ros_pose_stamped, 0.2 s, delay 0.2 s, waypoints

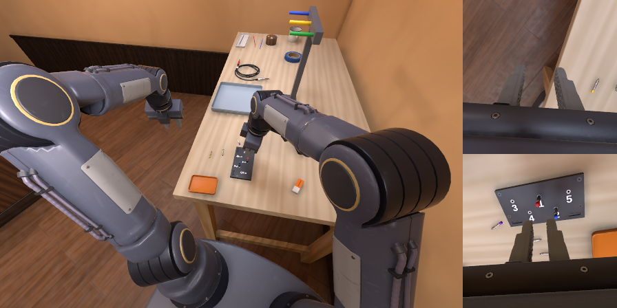R 459 155 105, 9 18 -98, -99 -11 -11, 16. L 429 447 132, 24 12 -96, 44 -90 0, 36. Camera 41 33 626, 56 26 -79, 41 -91 0
right_pose: {position: {x: 0.4591, y: 0.1548, z: 0.1049}, orientation: {x: -0.744, y: 0.660, z: 0.028, w: 0.097}}
right_gripper: {position: 0.0160}
left_pose: {position: {x: 0.4287, y: 0.4474, z: 0.1323}, orientation: {x: -0.965, y: -0.225, z: -0.129, w: 0.031}}
left_gripper: {position: 0.0357}

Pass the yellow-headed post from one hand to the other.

right_pose: {position: {x: 0.4688, y: 0.1440, z: 0.1181}, orientation: {x: -0.829, y: 0.540, z: 0.019, w: 0.143}}
left_pose: {position: {x: 0.4296, y: 0.4469, z: 0.1327}, orientation: {x: -0.966, y: -0.225, z: -0.126, w: 0.032}}
